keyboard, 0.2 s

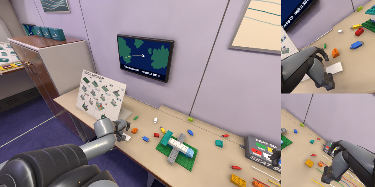R 429 411 145, 0 100 0, 57 0 82, 25, tips 17 18 107, 27 75 109, 6 44 75, -13 40 66. L -101 589 421, 3 100 5, -34 6 -94, 25, tips 17 -17 108, 27 -75 109, 6 -44 75, -13 -40 67. Base. Head 45 35. Camera 1393, 0 57 82, 100 0 0

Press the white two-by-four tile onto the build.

L> f16
